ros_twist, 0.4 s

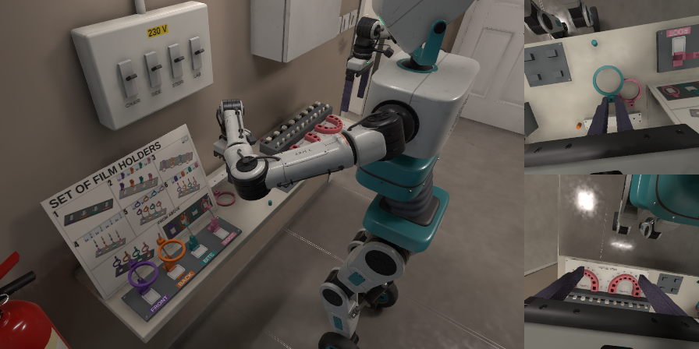R 290 -200 222, 0 0 -100, 0 100 0, 128. L 483 267 61, 2 0 -100, 1 100 0, 15. Base. Camera -111 930 795, 45 -63 -63, -81 -59 2

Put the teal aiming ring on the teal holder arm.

right_twist: {linear: {x: 0.000, y: 0.000, z: 0.000}, angular: {x: 0.00, y: 0.00, z: 0.00}}
right_gripper: {position: 0.128}
left_twist: {linear: {x: -0.108, y: 0.152, z: 0.132}, angular: {x: 0.00, y: -0.01, z: -0.02}}
left_gripper: {position: 0.000}
cmd_vel: {linear: {x: 0.000, y: 0.000}, angular: {z: 0.000}}
